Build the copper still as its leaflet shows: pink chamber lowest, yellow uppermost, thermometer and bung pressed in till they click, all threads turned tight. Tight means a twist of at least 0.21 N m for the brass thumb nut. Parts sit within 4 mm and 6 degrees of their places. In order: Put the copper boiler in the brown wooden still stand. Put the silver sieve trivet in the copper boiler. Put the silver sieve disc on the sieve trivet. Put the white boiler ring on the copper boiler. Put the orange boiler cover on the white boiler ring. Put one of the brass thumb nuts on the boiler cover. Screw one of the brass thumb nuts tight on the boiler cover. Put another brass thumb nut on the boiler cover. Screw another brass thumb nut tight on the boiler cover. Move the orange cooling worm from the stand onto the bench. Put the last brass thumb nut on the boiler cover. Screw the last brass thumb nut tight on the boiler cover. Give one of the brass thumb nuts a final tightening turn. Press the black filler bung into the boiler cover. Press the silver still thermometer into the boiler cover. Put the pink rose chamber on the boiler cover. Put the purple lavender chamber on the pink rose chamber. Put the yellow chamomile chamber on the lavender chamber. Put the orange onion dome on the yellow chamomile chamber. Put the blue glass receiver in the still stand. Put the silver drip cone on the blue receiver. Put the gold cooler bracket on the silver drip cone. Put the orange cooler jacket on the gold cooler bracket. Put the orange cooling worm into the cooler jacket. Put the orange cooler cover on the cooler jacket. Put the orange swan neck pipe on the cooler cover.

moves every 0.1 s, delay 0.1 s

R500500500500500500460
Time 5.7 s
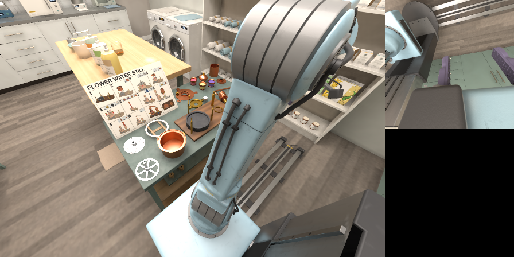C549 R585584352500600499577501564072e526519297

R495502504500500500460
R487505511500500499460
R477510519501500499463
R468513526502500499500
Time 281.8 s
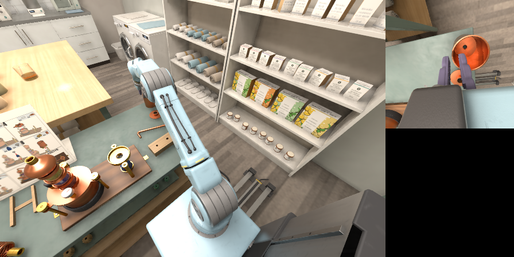C549 R419638442478594526576500565016e469570360

R501522500
R501518501
R502512501
hold
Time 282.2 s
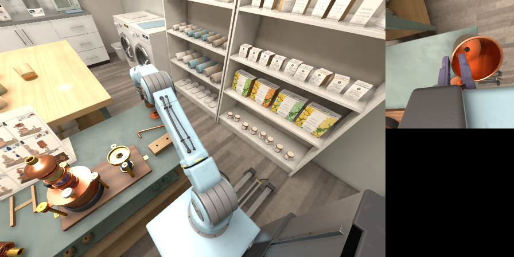C549 R419647442478594526576500565016e468574361

hold
R500500500
R500500500500500500484
hold
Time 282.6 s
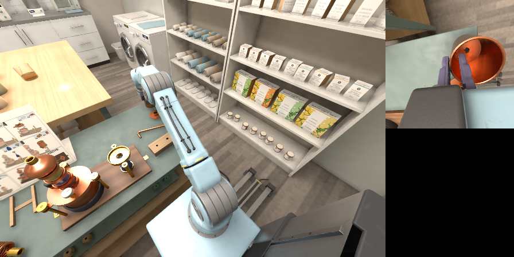C549 R419648442478594526576500565016e468574362

hold
hold
hold
hold
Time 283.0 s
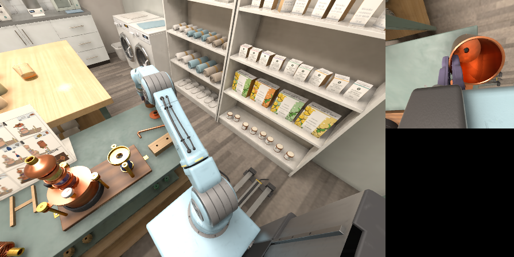C549 R419648442478594526576500565004e468574362

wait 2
R500492499
R500483494
R500475481
R499473466
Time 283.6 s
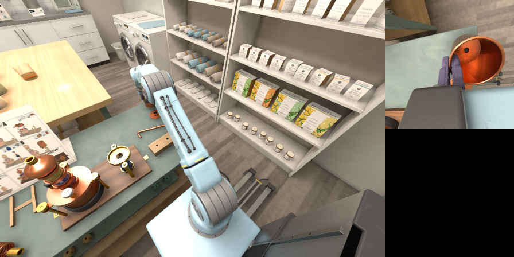C549 R419645441478594525576501565004e469572360

R499476456
R500481452
R499484450500500499500
R499485450
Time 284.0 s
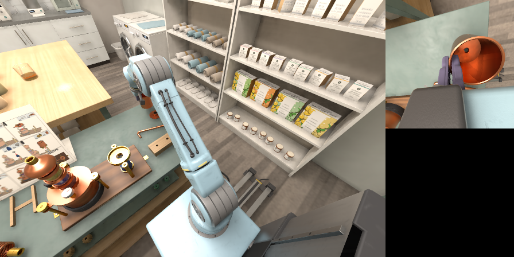C549 R419635424478594526576500565004e471554347

R499485450
R500485449
R499485449
R499485450
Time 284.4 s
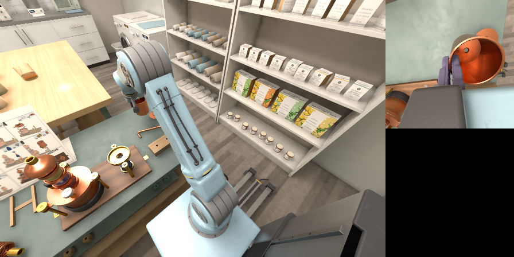C549 R418629401478594526576500565004e473540331

R499485450
R499485450
R499485450
R498485450
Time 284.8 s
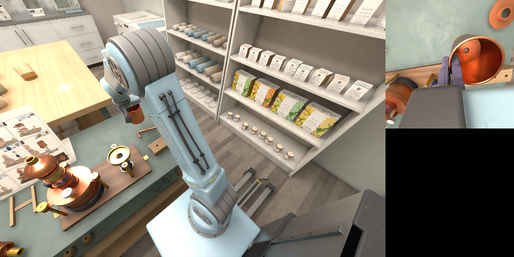C549 R418623379478594526576500565004e476531315

R499485449
R499485450
R499485450
R498485450
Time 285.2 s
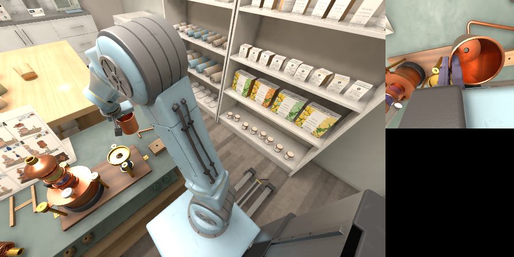C549 R417617360478594526576500565004e483524301

R498486449
R499487450500500499500
R499492453
R499497458
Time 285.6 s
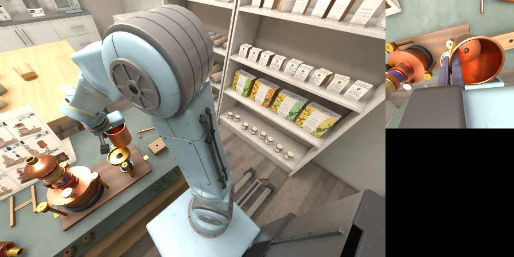C549 R417610335479594526576499564004e491521291

R499505472
R499509486
R499507495
hold
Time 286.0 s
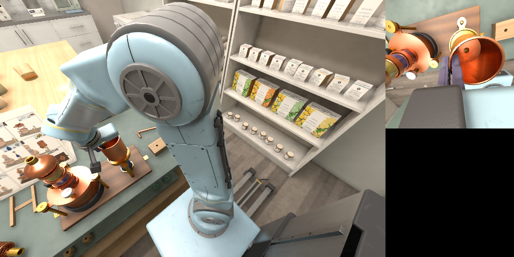C549 R416612322479594526577499564004e493520288

hold
R500499500
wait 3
R499504503501500500500
R497508505502500500500
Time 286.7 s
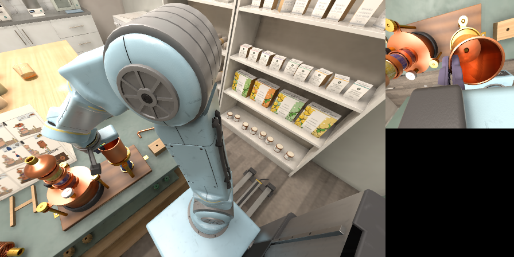C549 R416613322479594526576499565004e493520288

R497510504502500500500
R499509502
R500508501
R501507500
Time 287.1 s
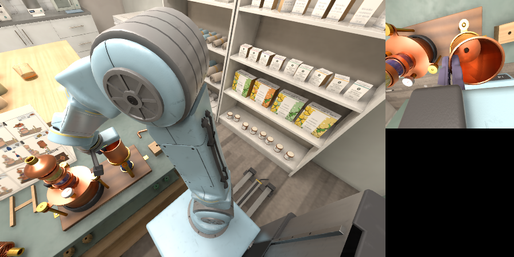C549 R415617323479594528576498565004e489521288

hold
R500500500
hold
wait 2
R500500500500500501510
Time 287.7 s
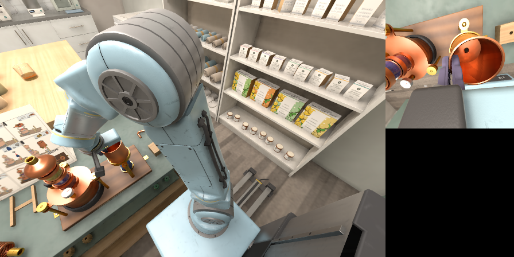C549 R415619323479594528576498565004e488521288

hold
hold
hold
R500496500
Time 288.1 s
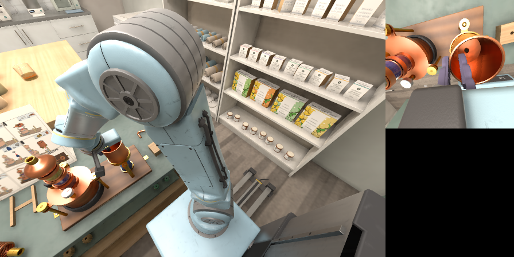C549 R415619323478594528576499565016e488521288

R499489499
R499479498500499499517
R499469498500498499500
R496461495500496499500
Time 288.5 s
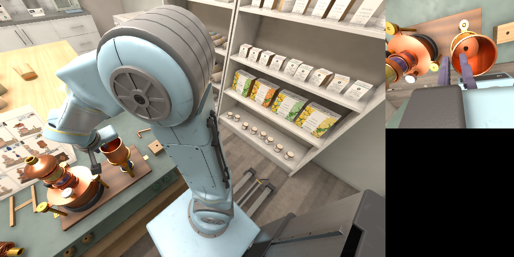C549 R415612323478594527576498565021e491520288

R491455489499493499500
R484457480499492498500
R478464472499492498500
R471474465499491498500
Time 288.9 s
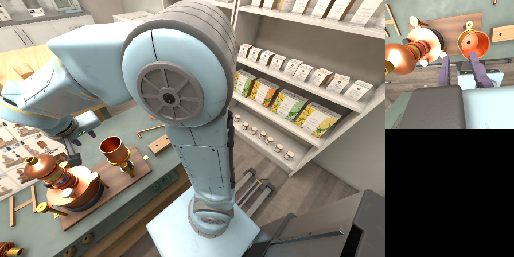C549 R410593316478594524569497573033e497519286

R468482461499491498500
R467490459499491499500
R466495458499491499500e472507490
R466499458499491499500
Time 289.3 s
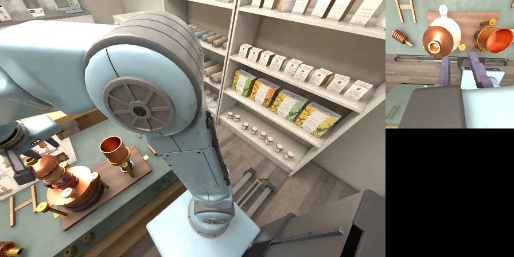C549 R396586299477595520558497581033e489521285

R465502456499491499500
R466506458499491499500
R466510459499491499500
R467515460499491499500
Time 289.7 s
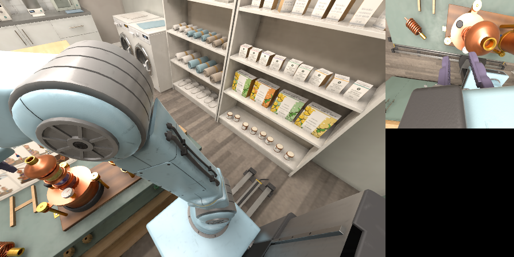C549 R380588280477596516546497589033e475526280

R469520461499492500500
R471526463499492500500
R473532467499491500500
R476539471499491500500
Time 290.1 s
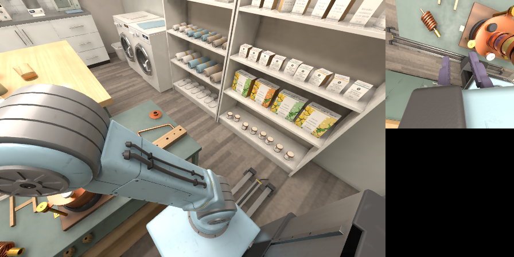C549 R367597264476596511535497594033e460534274

R479543474499491500500
R483546479499491500500
R486549484499491500500
R490552488499491500500
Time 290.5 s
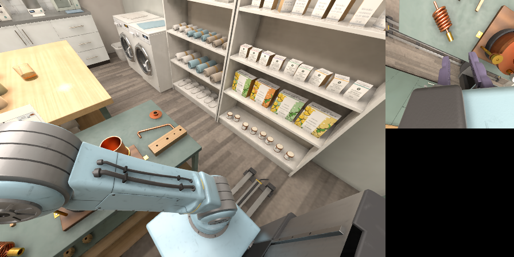C549 R359614254476597507523498597033e448544270

R492553491499491501500
R495551494499492501500
R497549496500492500500
R499541498500493500500
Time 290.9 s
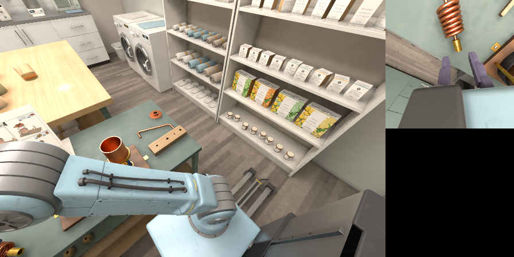C549 R355640249475597502508500600033e439553269

R499529499499495501500
R500516500
R500507500500499500500
hold
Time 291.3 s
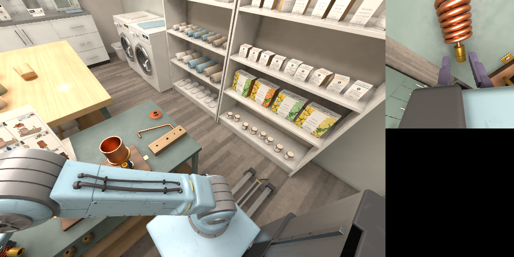C549 R355651248475597500502500600033e434558270

hold
R500499501
hold
hold
hold
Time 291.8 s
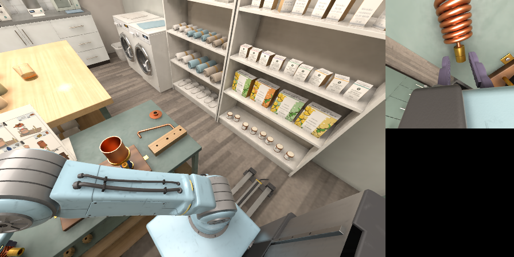C549 R355651248475597500501500600033e434558270

R501503502500500497500
R502506504500500494500
R502512504500499494500
R502515502500499496500
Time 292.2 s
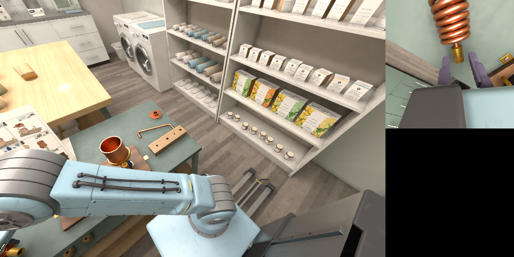C549 R356653250480598500501500600033e433560271

R500515503
R500511504500500499500
R500506502
R500503500
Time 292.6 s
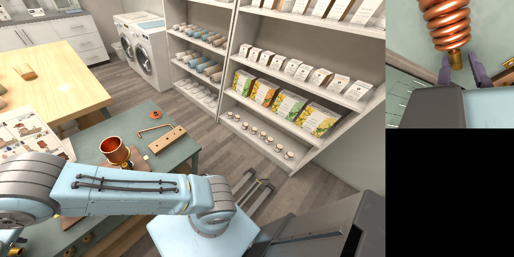C549 R356658251483599500501500600033e430564272

hold
hold
R500500500500500500467
hold
hold
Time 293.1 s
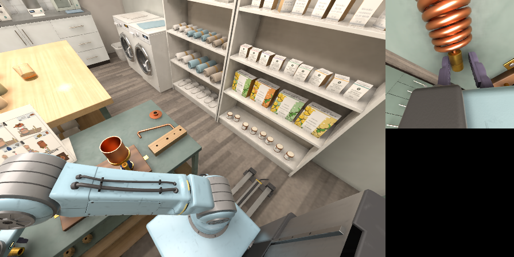C549 R356659251483599500501500600033e430564272

hold
hold
hold
hold
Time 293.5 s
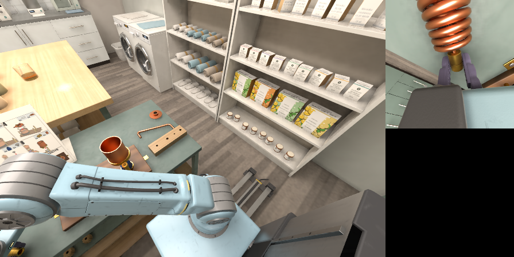C549 R356659251483599500501500600021e430564272

hold
R500491500
R500480500
R500465501
R500455500
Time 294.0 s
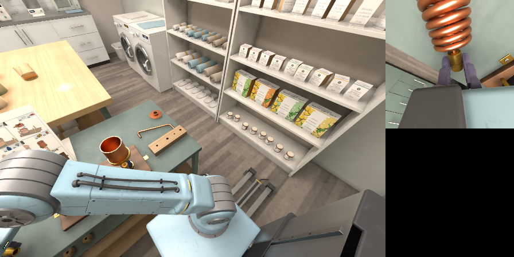C549 R356653251484599500501500600021e431562272

R500447500
R501446501
R503446503
R505448505
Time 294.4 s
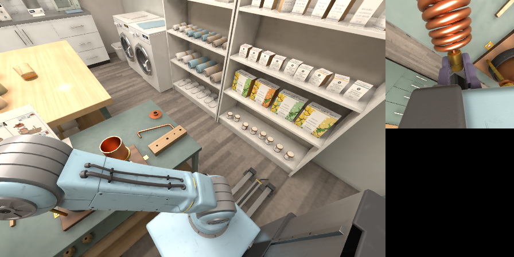C549 R356630251484599500501500600021e438554273

R507448509499501501500
R509448512496504501500
R513450515490510500500
R515453518484515500500
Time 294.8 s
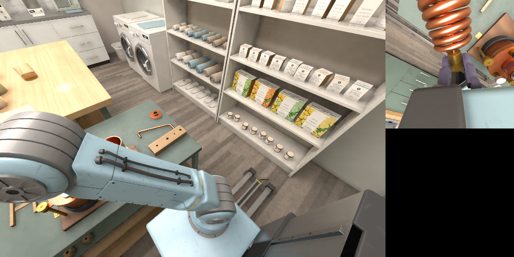C549 R360608255483598496506505600021e446545276

R518456522481517500500
R521458524480518498500
R523460526480518497500
R524463529480518496500
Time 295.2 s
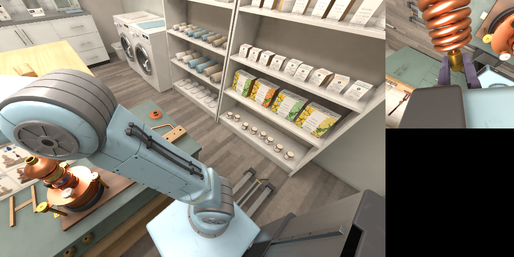C549 R368589265481595474531531590021e458535286

R526467532480517494500
R527470533480516493500
R528472534481515492500
R529474536480515491500
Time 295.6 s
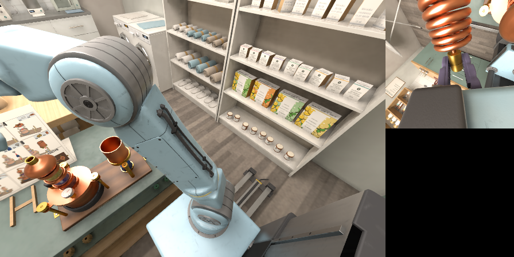C549 R380574279479585452556551566021e471528295

R529477537480514490500
R530479538480514489500
R531481539480513487500
R531483539480512487500
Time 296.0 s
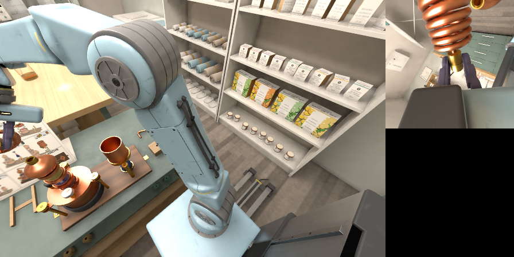C549 R391565292479573435573556539021e480525301

R531487540480511486500
R533491541480510485500
R532498542480508484500
R531506540480507484500
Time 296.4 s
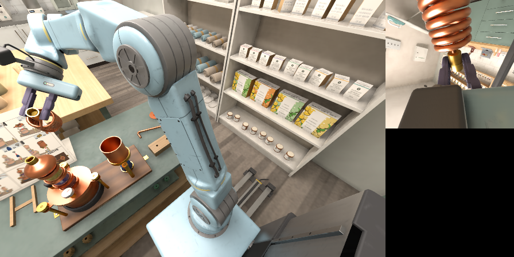C549 R407559312480553417590543506021e485525308

R527519536480507483500
R524531530481506482500
R516539522482504483500
R510541513483502484500
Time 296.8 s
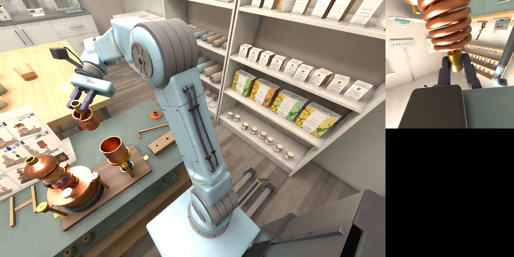C549 R419568326482532407598518488021e486528319

R504534506487501487500
R502522502492501492500
R501510500496501496500
R500503500
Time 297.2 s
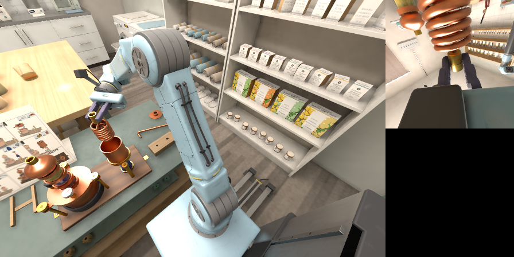C549 R421581328484518403599500484021e482534328

hold
hold
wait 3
R500505497501500499500
R499512494
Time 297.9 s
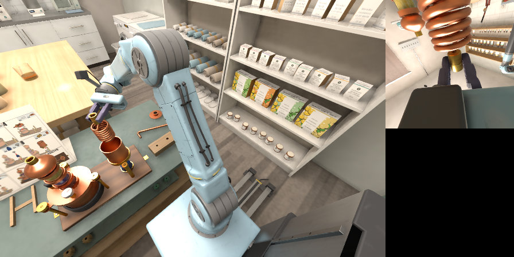C549 R421581328484518403599499484021e482534328

R499519494
R500523498
R500525500
R500525500
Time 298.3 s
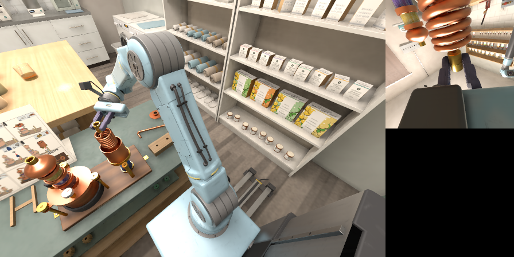C549 R420590326484518403599499484021e480536329

R500525500
R501524500
R501520500
R500514500
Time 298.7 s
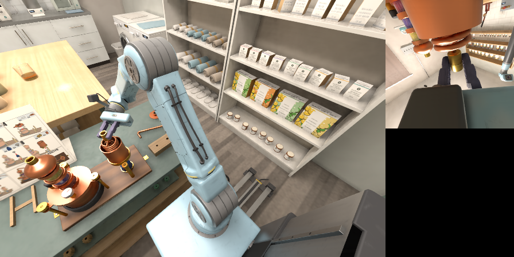C549 R421601326484518403599499484021e476539332

R500511500
R500510500
R500510500
R500510500
